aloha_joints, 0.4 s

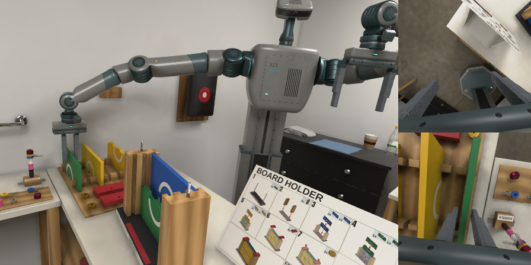R joints 47 81 -99 35 133 -58 -101, 277 -926 114, 0 0 -100, 68 -74 0, 32. L joints 104 35 -83 116 -73 98 -97, 504 134 495, 0 0 -100, 0 -100 0, 128. Torso joints 890. Base. Camera 1304 -317 551, -97 -4 -24, -6 99 10
[1.812, 0.619, -1.446, 2.026, -1.275, 1.717, -1.701, 1.00, 0.827, 1.414, -1.727, 0.603, 2.322, -1.015, -1.768, 0.25, 0.890, 0.000, 0.000, 0.000]

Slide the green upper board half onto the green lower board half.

[1.812, 0.618, -1.446, 2.025, -1.275, 1.717, -1.701, 1.00, 0.818, 1.407, -1.727, 0.595, 2.329, -1.009, -1.771, 0.25, 0.890, 0.000, 0.000, 0.001]
